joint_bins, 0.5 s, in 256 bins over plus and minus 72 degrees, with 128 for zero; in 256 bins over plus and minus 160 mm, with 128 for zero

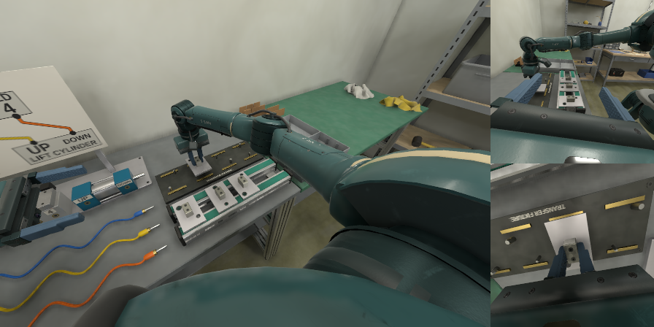R joints 75 14 -75 41 -108 87 -154, 624 -178 929, -1 -1 -100, 1 100 -1, 21. L joints 34 32 -18 91 -58 82 -73, 462 111 1115, -11 -99 -7, -98 12 -14, 110. Torso joints 460. Base. Camera 98 -47 1392, 60 -41 -69, -57 -82 0

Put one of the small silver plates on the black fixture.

126 131 128 133 128 126 130 29 128 128 128 128 128 128 128 255 128 128 128 128
